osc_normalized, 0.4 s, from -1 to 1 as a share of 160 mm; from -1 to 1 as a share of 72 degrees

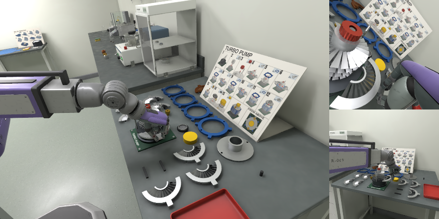R 617 -312 82, -3 -12 -99, 97 -22 -1, 0, tips 15 35 121, 16 59 122, 7 32 71, -7 28 64, -17 31 56. Base. Camera 401 -760 516, 41 73 -54, 83 -54 -11

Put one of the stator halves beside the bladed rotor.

[0.000, 0.011, -0.087, 0.000, 0.000, 0.000, 1.00, 0.000, 0.000, 0.000, 0.000, 0.000, 0.000, 0.000, 0.000, 0.000, 0.000, 0.000, 0.000, 0.000, 0.000, 0.000, 0.000, 0.000, 0.000]
